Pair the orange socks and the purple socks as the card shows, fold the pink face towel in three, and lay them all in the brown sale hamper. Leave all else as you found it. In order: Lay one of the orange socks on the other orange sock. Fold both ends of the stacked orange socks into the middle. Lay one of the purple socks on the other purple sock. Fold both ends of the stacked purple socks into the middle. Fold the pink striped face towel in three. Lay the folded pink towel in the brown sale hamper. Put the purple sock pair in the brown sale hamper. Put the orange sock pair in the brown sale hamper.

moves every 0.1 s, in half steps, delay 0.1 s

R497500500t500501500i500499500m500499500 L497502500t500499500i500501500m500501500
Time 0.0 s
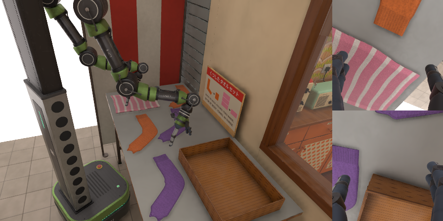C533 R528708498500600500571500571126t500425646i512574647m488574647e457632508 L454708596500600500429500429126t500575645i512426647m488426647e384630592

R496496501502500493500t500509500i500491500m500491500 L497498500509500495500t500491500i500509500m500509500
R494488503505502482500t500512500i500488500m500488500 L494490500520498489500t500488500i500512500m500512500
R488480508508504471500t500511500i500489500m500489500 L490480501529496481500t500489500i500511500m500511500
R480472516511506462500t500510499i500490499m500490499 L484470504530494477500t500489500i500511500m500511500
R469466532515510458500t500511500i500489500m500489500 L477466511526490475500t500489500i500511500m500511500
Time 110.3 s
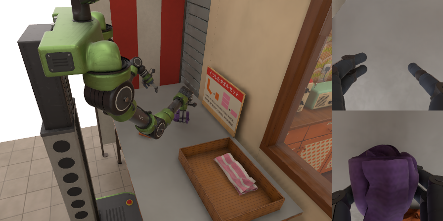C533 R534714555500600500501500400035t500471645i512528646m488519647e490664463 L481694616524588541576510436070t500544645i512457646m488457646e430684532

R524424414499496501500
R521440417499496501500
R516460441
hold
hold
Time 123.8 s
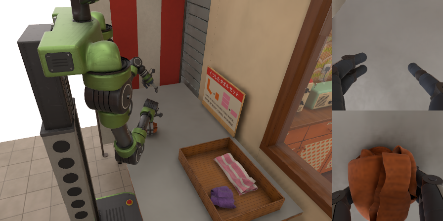C533 R482729539500600499522499402034t500471645i512524650m488520649e466681439 L481694615524588541576510436070t500544645i512457646m488457646e430684532

R504448496
R507428490
R518412481
R525404471
R535402461
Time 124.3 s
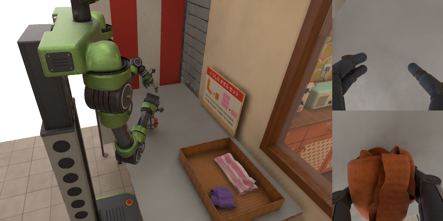C533 R483716538500600500522500402033t500471645i512522650m488520649e467681439 L481694615524588541576510436070t500544645i512457646m488457646e430684532

R541408453500498500500
R548420449
R544436450
R532460464
hold
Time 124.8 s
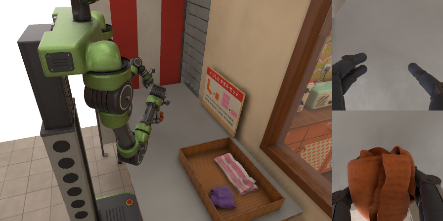C533 R492699529500600501522501403033t500471645i512522650m488520649e469681438 L481694615524588541576510436070t500544645i512457646m488457646e430684532

hold
hold
hold
hold
R526500472
R554496443500498500500
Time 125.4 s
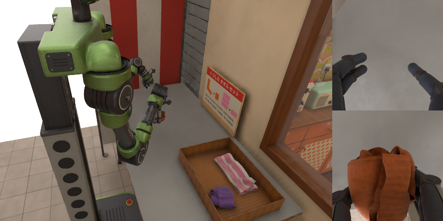C533 R493698527500600500523500403033t500471645i512522650m488520649e470681438 L481694615524588541576510436070t500544645i512457646m488457646e430684532

R580494416
R592494402
R595496397500498500500
R598496397
R598496397500496497500
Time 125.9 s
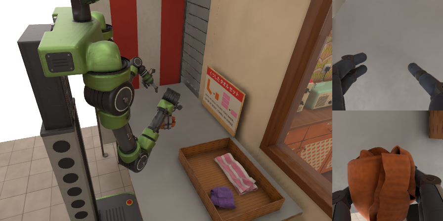C533 R510697511500600501524501403033t500471645i512522650m488520649e472683431 L481694615524588541576510436070t500544645i512457646m488457646e430684532

R599494395
R598496394
R598496394500498497500
R598498394502498496500
R598500397502498493500
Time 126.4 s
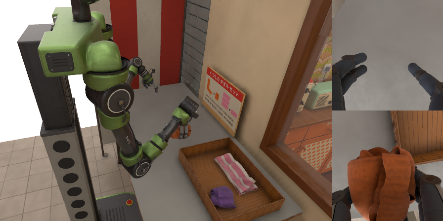C533 R530696490501600501525501403033t500471645i512522650m488520649e476683425 L481694615524588541576510436070t500544645i512457646m488457646e430684532

R598502397503498492500
R598506397503498492500
R595518397505498490500
R590536401503498489500
R573568420500498497500
